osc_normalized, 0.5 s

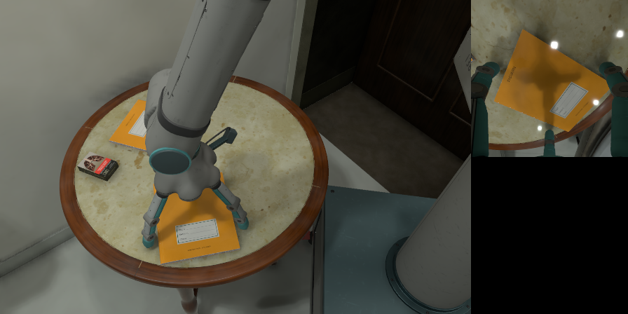R 552 43 535, -1 0 -100, -35 94 0, 184, tips 0 -106 179, 91 53 179, -91 53 179. Camera 404 434 1198, 10 -62 -77, -99 -15 0

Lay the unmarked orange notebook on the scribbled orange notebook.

[0.082, 0.035, -0.043, 0.001, -0.005, -0.223, -1.00, 0.000, 0.000, 0.000, 0.000, 0.000, 0.000, 0.000, 0.000, 0.000]
